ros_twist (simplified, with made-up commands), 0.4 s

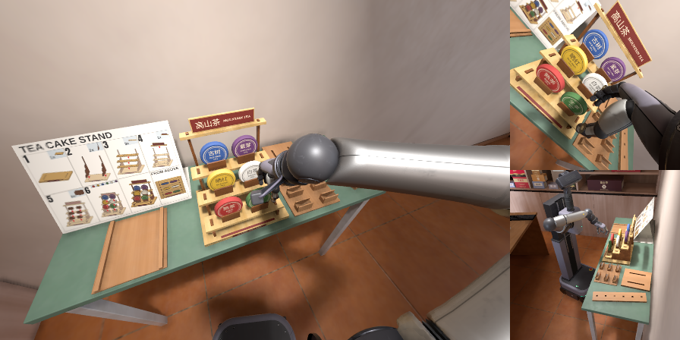R 395 -66 223, 0 0 -100, 96 28 0, 46, tips 13 10 105, 20 69 105, 5 69 105, -8 34 54. Base. Head -5 45. Camera 131 -9 559, 70 -6 -71, -9 -100 0

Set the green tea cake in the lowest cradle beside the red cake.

twist: {linear: {x: -0.003, y: -0.002, z: 0.003}, angular: {x: 0.00, y: 0.00, z: 0.00}}
gripper: {position: 0.046}
thumb: {thumb_x: 0.000, thumb_y: 0.000, thumb_z: 0.000}
index: {index_x: 0.000, index_y: 0.000, index_z: 0.000}
middle: {middle_x: 0.000, middle_y: 0.000, middle_z: 0.000}
ring: {ring_x: 0.000, ring_y: 0.000, ring_z: 0.003}
cmd_vel: {linear: {x: 0.000, y: 0.000}, angular: {z: 0.000}}
head: {pan: 0.00, tilt: 0.00}
